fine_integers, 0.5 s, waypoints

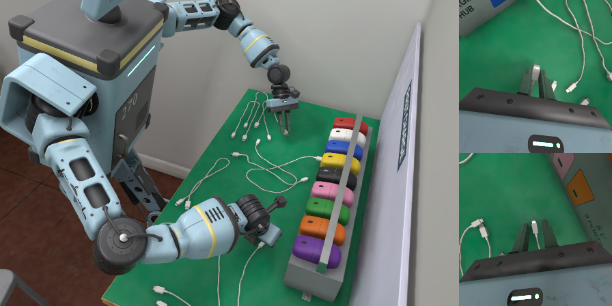R 527 -175 37, 18 36 -91, 90 -43 1, 26. L 518 321 50, 28 -45 -85, -85 -52 -1, 14. Base. Camera 555 -798 917, -16 72 -67, 97 24 3
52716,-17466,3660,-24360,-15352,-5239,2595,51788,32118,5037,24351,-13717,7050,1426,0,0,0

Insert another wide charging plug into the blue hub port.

52744,-17450,3615,-24357,-15349,-5225,2595,57629,28582,8737,28261,-6753,8466,0,-3,-3,-1
